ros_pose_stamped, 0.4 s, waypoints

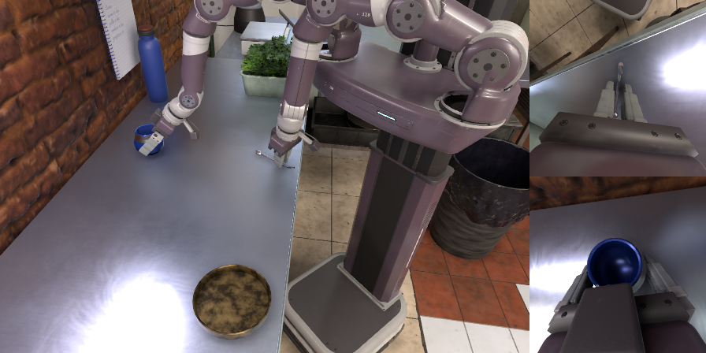R 483 -528 36, 53 -42 -74, -62 -78 0, 91. L 187 -226 17, -8 -27 -96, 98 17 -13, 17. Camera 760 445 667, -47 -62 -63, -80 60 1
right_pose: {position: {x: 0.4833, y: -0.5285, z: 0.0355}, orientation: {x: 0.879, y: -0.309, z: 0.343, w: 0.118}}
right_gripper: {position: 0.0912}
left_pose: {position: {x: 0.1873, y: -0.2262, z: 0.0173}, orientation: {x: 0.631, y: 0.763, z: -0.129, w: 0.055}}
left_gripper: {position: 0.0174}

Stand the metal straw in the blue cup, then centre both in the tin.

right_pose: {position: {x: 0.4833, y: -0.5275, z: 0.0439}, orientation: {x: 0.879, y: -0.309, z: 0.343, w: 0.119}}
right_gripper: {position: 0.0760}
left_pose: {position: {x: 0.1908, y: -0.2263, z: 0.0213}, orientation: {x: 0.631, y: 0.763, z: -0.129, w: 0.054}}
left_gripper: {position: 0.0000}
